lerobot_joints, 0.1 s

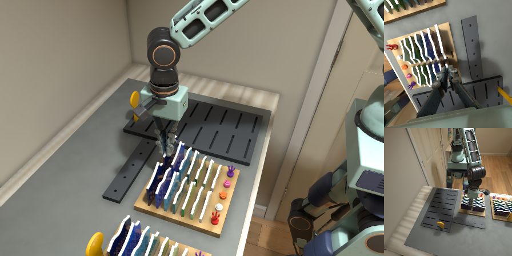R joints -13 42 11 90 -9 49 116, 544 187 128, 0 0 -100, 100 1 0, 5. Torso joints 430. Base. Camera 308 710 688, 23 -72 -65, -94 -34 4
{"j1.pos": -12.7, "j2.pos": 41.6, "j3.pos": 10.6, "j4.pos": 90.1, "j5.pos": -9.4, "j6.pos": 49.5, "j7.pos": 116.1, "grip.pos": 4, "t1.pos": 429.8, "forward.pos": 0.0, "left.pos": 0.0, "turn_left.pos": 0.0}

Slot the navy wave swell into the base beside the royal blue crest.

{"j1.pos": -12.1, "j2.pos": 42.6, "j3.pos": 11.4, "j4.pos": 90.3, "j5.pos": -10.5, "j6.pos": 48.4, "j7.pos": 116.9, "grip.pos": 0, "t1.pos": 430.0, "forward.pos": 0.0, "left.pos": 0.0, "turn_left.pos": 0.0}
